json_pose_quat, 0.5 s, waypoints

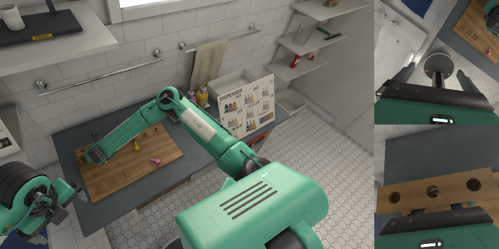R 746 -153 35, 53 -23 -82, -40 -91 0, 53. L 454 123 371, 0 0 -100, 0 -100 0, 110. Base. Camera 149 98 957, 29 -56 -78, -84 -54 8
{"right": {"position": [0.746, -0.153, 0.035], "rotation": [0.063, 0.932, -0.197, 0.297], "gripper": 0.053}, "left": {"position": [0.454, 0.123, 0.371], "rotation": [0.000, -1.000, 0.000, 0.001], "gripper": 0.110}, "base": [0.000, 0.000, 0.000]}

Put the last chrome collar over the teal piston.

{"right": {"position": [0.746, -0.152, 0.036], "rotation": [0.064, 0.931, -0.201, 0.298], "gripper": 0.005}, "base": [0.000, 0.001, 0.001]}
